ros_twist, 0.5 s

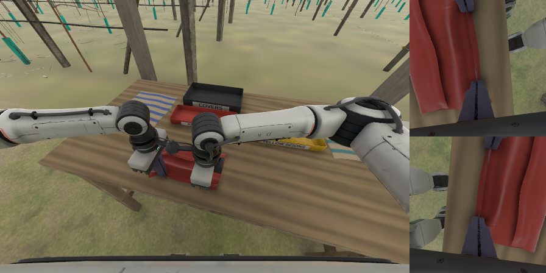R 335 -3 14, 0 1 -100, 97 -24 0, 2. L 377 154 13, 0 0 -100, -97 24 0, 2. Base. Head 0 49. Camera 147 0 472, 66 0 -75, 0 -100 0

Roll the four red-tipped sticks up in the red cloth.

right_twist: {linear: {x: 0.002, y: 0.000, z: 0.050}, angular: {x: 0.00, y: 0.00, z: 0.00}}
right_gripper: {position: 0.000}
left_twist: {linear: {x: 0.001, y: -0.001, z: 0.050}, angular: {x: 0.00, y: 0.00, z: 0.00}}
left_gripper: {position: 0.000}
cmd_vel: {linear: {x: 0.000, y: 0.000}, angular: {z: 0.000}}
head: {pan: 0.00, tilt: 0.00}
